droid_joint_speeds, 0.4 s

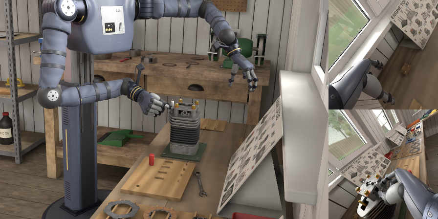R joints 10 21 -69 112 -56 -76 158, 450 -8 156, 76 55 -33, 59 -81 1, 1, tips 15 36 123, 22 59 126, 6 45 63, -10 43 56, -22 42 51. L joints 92 68 -111 106 55 -45 54, 555 331 208, -1 0 -100, -100 4 1, 94, tips 15 8 124, 24 -101 125, 6 -101 125, -10 -41 66, -21 -39 60. Torso joints 759. Base. Camera 1395 -1183 608, -61 74 -29, 76 65 4

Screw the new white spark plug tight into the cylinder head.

[-0.10, -0.37, 0.07, -0.21, -0.25, -0.43, 0.00, 1.00, -0.001, -0.003, 0.004, 0.002, -0.004, -0.002, 0.000, 0.000, 0.000, 0.000, 0.000, 0.000, 0.000, 0.000, 0.000, 0.00, 0.01, 0.00, 0.02, -0.01, -0.01, 0.01, 0.02, 0.000, 0.000, 0.000, 0.000, 0.000, 0.000, 0.000, 0.000, 0.000, 0.000, 0.000, 0.000, 0.000, 0.000, 0.000, 0.000, 0.000, 0.000, 0.000]
